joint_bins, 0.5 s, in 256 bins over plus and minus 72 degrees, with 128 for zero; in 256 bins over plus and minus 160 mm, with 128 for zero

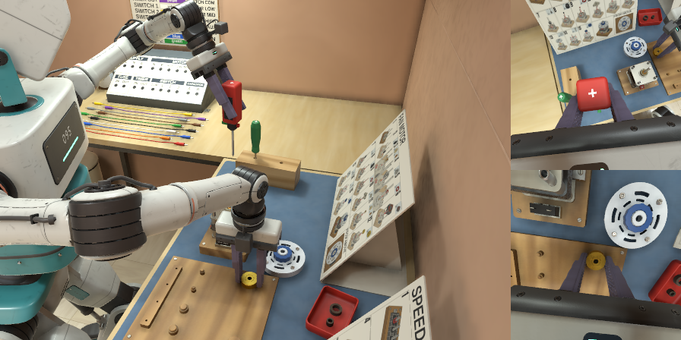R joints 108 25 -122 85 -71 69 -18, 516 -150 24, 0 0 -100, 94 -35 0, 38. L joints 114 55 -84 107 99 -83 25, 508 198 276, 43 -25 -87, -50 -87 0, 42. Torso joints 286. Camera 482 -753 716, 7 83 -55, 100 -8 0

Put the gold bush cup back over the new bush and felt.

131 128 130 128 130 131 128 56 128 128 128 128 128 128 128 63 128
